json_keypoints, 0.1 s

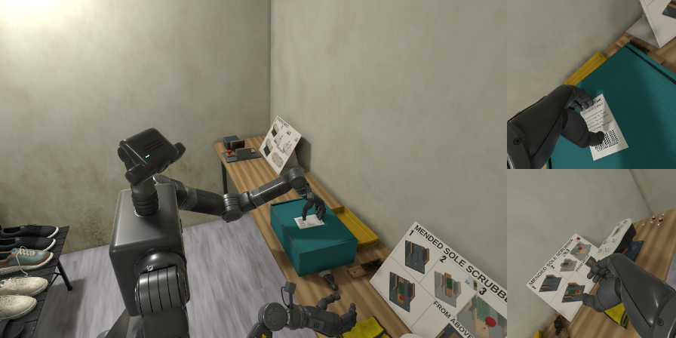R 495 -252 1006, 88 43 -20, 44 -90 0, 31, tips 15 24 125, 21 70 126, 4 69 125, -13 70 122, -27 72 109. L 631 205 947, -13 0 -99, -99 2 13, 58, tips 15 -10 124, 21 -82 125, 4 -83 125, -12 -84 122, -28 -86 109. Base. Camera 92 -719 1762, 25 84 -48, 96 -29 -2
{"right": {"points": [389.5, -304.1, 1030.8, 483.6, -229.2, 1006.3, 506.1, -274.8, 1006.1], "thumb": [15.1, 23.8, 124.6], "index": [20.6, 69.9, 125.5], "middle": [3.7, 69.5, 125.2], "ring": [-12.7, 70.5, 121.7], "little": [-27.5, 72.2, 109.4]}, "left": {"points": [646.4, 204.7, 1066.2, 592.2, 205.7, 952.3, 669.3, 204.1, 942.2], "thumb": [14.9, -9.9, 124.2], "index": [20.8, -82.4, 125.1], "middle": [4.2, -82.9, 125.1], "ring": [-12.5, -84.0, 121.6], "little": [-27.6, -86.0, 108.8]}, "base": [0.0, 0.0, 0.000]}

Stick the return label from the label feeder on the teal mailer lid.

{"right": {"points": [390.3, -303.9, 1030.6, 484.5, -229.4, 1006.0, 506.7, -274.4, 1005.9], "thumb": [15.7, 23.4, 124.0], "middle": [3.6, 69.6, 125.2], "ring": [-12.6, 69.9, 121.8], "little": [-27.4, 72.1, 109.4]}, "left": {"points": [646.6, 204.9, 1062.2, 590.3, 205.9, 949.0, 669.4, 204.4, 937.8], "thumb": [14.8, -9.0, 124.2], "index": [20.9, -85.4, 125.2], "middle": [4.2, -85.3, 125.1], "ring": [-12.5, -85.1, 121.6], "little": [-27.7, -87.0, 108.8]}, "base": [0.0, -0.2, 0.000]}
